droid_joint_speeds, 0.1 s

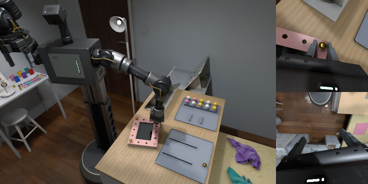R joints 163 4 -121 98 -52 69 -172, 383 -51 742, 0 0 -100, 0 100 0, 110. L joints 24 70 -107 86 -47 -3 109, -33 559 47, -64 -5 -76, -8 100 1, 33. Torso joints 915. Base. Camera 1014 683 1100, -78 -20 -59, -21 98 -6

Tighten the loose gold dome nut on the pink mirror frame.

[0.01, 0.00, 0.01, 0.00, 0.00, 0.00, 0.01, 0.00, -0.43, 0.10, 0.30, -0.58, 0.45, 1.26, 0.68, 0.70, 0.000, 0.000, 0.000, 0.00]
